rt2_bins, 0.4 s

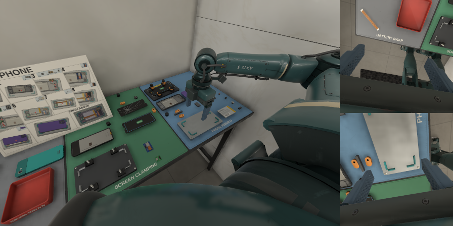R 372 -342 110, 0 0 -100, -100 -1 1, 88. L 356 326 273, 0 0 -100, 0 -100 0, 110. Base. Head -32 45. Camera 98 -43 482, 60 -37 -71, -53 -85 0

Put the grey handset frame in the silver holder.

0 127 131 121 128 128 128 51 128 128 128 128 128 128 0 128 128 128 128 128
